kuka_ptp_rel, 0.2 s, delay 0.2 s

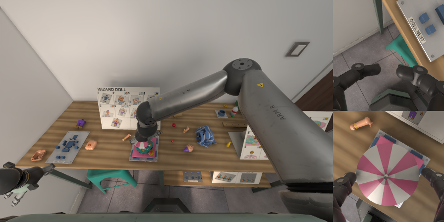R joints 101 -1 -109 107 -59 -19 -107, 458 134 128, 34 26 -91, 55 -83 -3, 100, tips 0 -60 145, 23 100 131, 0 58 146, -23 103 129. L joints 103 122 -119 127 -62 -39 -129, 275 598 72, 26 36 -89, 82 -58 1, 20, tips 0 20 129, 23 -103 129, 0 -18 130, -23 -103 129. Torso joints 749. Base. Head 0 46. Camera 134 3 676, 69 0 -72, 0 -100 0

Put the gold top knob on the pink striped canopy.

R: PTP_REL {A1 1.71, A2 0.45, A3 1.70, A4 0.69, A5 -1.37, A6 1.84, A7 0.76}
L: GRIP(20.6)
